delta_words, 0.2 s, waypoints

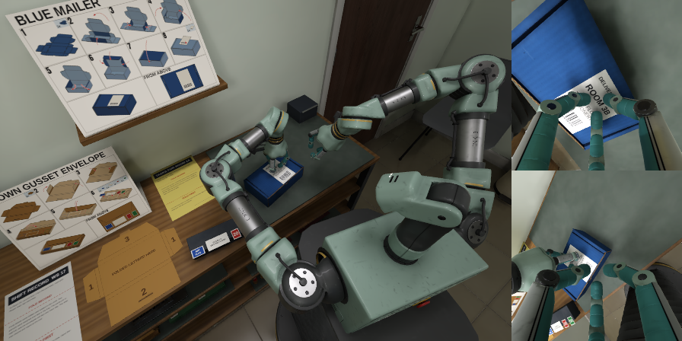R 175 658 630, -33 87 35, 59 48 -64, 21, tips 0 -19 146, 16 10 146, -16 9 147. L 31 772 658, -1 100 0, -68 -1 73, 22, tips 0 19 147, 16 -9 147, -17 -10 147. Base. Camera 862, -5 77 64, 100 6 0

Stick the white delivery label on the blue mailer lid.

R right 0 tipaway 0 open 1t500501500i500500500m500500500 L right 26 down 4 near 28 tipaway 0 open 1t500500500i500500500m500500500 B500500500
